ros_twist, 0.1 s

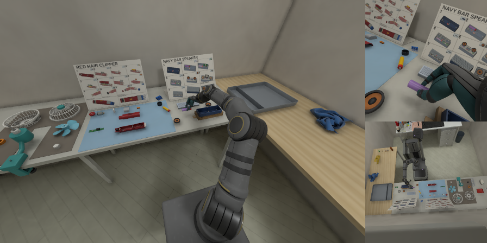R 623 -66 57, 1 46 -89, 100 0 1, 5, tips 13 26 104, 13 49 105, 6 38 54. Base. Head -16 44. Camera 19 136 549, 69 -20 -70, -27 -96 0

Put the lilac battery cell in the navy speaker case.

twist: {linear: {x: -0.071, y: -0.211, z: 0.000}, angular: {x: -0.43, y: 0.05, z: -0.01}}
gripper: {position: 0.000}
thumb: {thumb_x: 0.000, thumb_y: 0.000, thumb_z: 0.000}
index: {index_x: 0.000, index_y: 0.000, index_z: 0.000}
middle: {middle_x: 0.000, middle_y: 0.000, middle_z: 0.000}
cmd_vel: {linear: {x: 0.000, y: 0.000}, angular: {z: 0.00}}
head: {pan: 0.00, tilt: 0.00}
